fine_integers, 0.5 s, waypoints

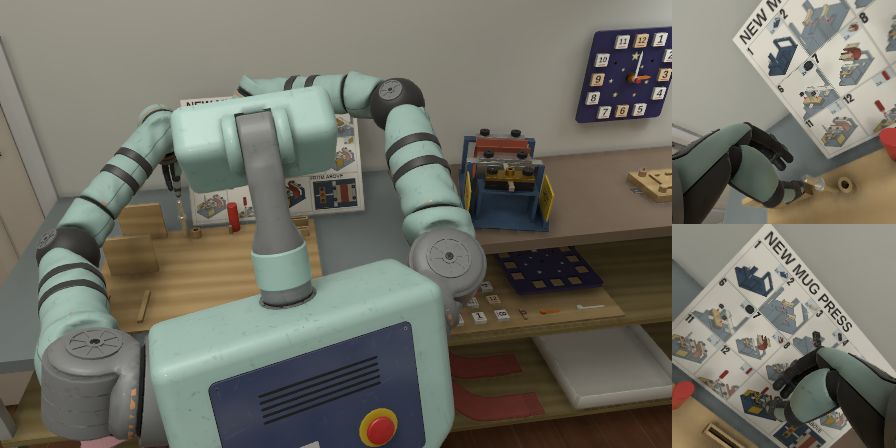R 702 -122 174, 0 0 -100, 94 -35 0, 13, tips 13 27 104, 18 52 105, 3 52 105. L 720 73 138, -1 0 -100, -100 -7 1, 23, tips 12 -21 104, 18 -57 105, 3 -58 105. Base. Camera -356 115 688, 78 -30 -54, -38 -93 -3
70227,-12233,17375,-25777,-17933,36,1255,1275,2655,10434,1782,5166,10511,340,5173,10546,71953,7314,13792,22941,-21417,-131,2337,1210,-2150,10424,1780,-5735,10527,309,-5760,10536,0,0,0

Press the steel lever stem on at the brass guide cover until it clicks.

70164,-12181,17444,-25782,-17935,28,1243,1263,2636,10444,1780,5172,10509,343,5166,10548,72174,7365,13278,23076,-21356,-49,2359,1222,-2127,10427,1777,-5726,10525,312,-5764,10532,-1,6,2
